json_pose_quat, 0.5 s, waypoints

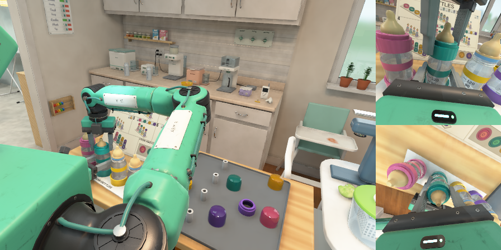R 573 82 126, 0 0 -100, 26 -97 0, 57. L 575 81 67, 91 -40 -9, -41 -91 -1, 54. Base. Camera -109 -344 585, 90 13 -42, 17 -98 6
{"right": {"position": [0.573, 0.082, 0.126], "rotation": [0.002, 0.991, 0.131, -0.001], "gripper": 0.057}, "left": {"position": [0.575, 0.081, 0.067], "rotation": [0.137, 0.721, -0.156, 0.661], "gripper": 0.054}, "base": [0.000, 0.000, 0.000]}

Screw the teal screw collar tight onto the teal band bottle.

{"right": {"position": [0.573, 0.083, 0.126], "rotation": [0.003, 0.928, -0.372, -0.001], "gripper": 0.047}, "left": {"position": [0.575, 0.081, 0.066], "rotation": [0.137, 0.723, -0.155, 0.659], "gripper": 0.045}}
